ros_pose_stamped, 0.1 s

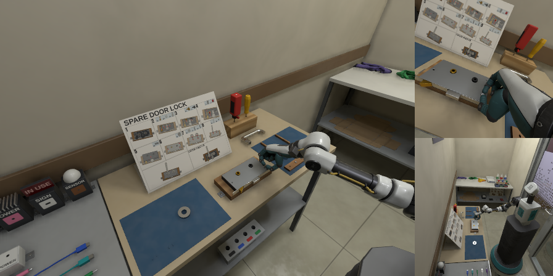R 486 -349 851, 22 29 -93, 95 -28 14, 0, tips 17 35 106, 19 54 108, 6 45 64, -10 42 57, -22 41 52. Base. Camera 288 238 1452, 51 -60 -61, -77 -63 -3
pose: {position: {x: 0.4861, y: -0.3490, z: 0.8514}, orientation: {x: -0.780, y: -0.597, z: -0.179, w: 0.049}}
gripper: {position: 0.0000}
thumb: {thumb_x: 0.0173, thumb_y: 0.0352, thumb_z: 0.1064}
index: {index_x: 0.0188, index_y: 0.0540, index_z: 0.1077}
middle: {middle_x: 0.0065, middle_y: 0.0447, middle_z: 0.0644}
ring: {ring_x: -0.0105, ring_y: 0.0419, ring_z: 0.0572}
little: {little_x: -0.0218, little_y: 0.0410, little_z: 0.0522}
base: {forward: 0.0000, left: 0.0000, turn_left: 0.000}

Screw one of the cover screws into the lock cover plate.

pose: {position: {x: 0.4862, y: -0.3499, z: 0.8548}, orientation: {x: -0.780, y: -0.597, z: -0.180, w: 0.048}}
thumb: {thumb_x: 0.0182, thumb_y: 0.0389, thumb_z: 0.1049}
index: {index_x: 0.0194, index_y: 0.0494, index_z: 0.1052}
middle: {middle_x: 0.0065, middle_y: 0.0448, middle_z: 0.0644}
ring: {ring_x: -0.0107, ring_y: 0.0421, ring_z: 0.0569}
little: {little_x: -0.0211, little_y: 0.0402, little_z: 0.0528}
base: {forward: 0.0000, left: -0.0002, turn_left: 0.000}
